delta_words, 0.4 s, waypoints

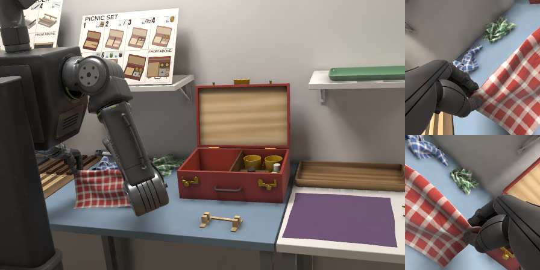R -265 552 1397, 4 99 14, 30 -15 94, 0, tips 13 36 102, 19 45 105, 5 44 104, -8 36 47, -18 35 42. L -487 549 1466, 6 99 14, -32 15 -94, 0, tips 14 -35 103, 20 -47 106, 6 -45 105, -8 -36 47, -18 -35 43. Base. Camera 1468, -2 29 96, 100 8 0

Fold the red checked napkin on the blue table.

R right 21 up 12 near 7 tipaway 1t501514494i498490496m500494497r500499500l500500500 L right 15 up 11 near 5 tipaway 1 ccw 1t501483493i498511495m498509495r500500500l500500500 B500500500
